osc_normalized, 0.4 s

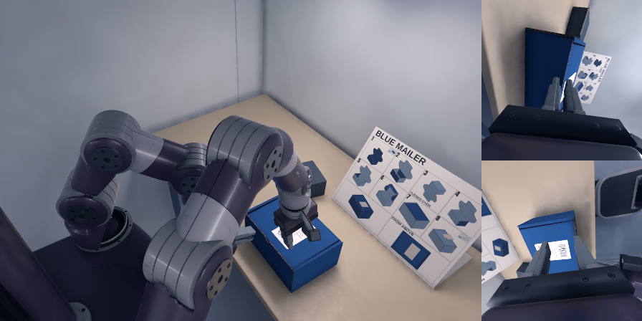R 471 -13 216, 14 0 -99, -99 2 -14, 47. L 408 120 126, 92 3 -40, 40 1 92, 12. Base. Camera 77 -409 951, 38 65 -66, 85 -53 -3

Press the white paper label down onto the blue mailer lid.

[-0.065, -0.332, 0.164, 0.023, -0.013, -0.124, -0.69, -0.003, 0.403, 0.223, -0.018, 0.143, 0.121, -0.63, 0.000, 0.000, 0.000]
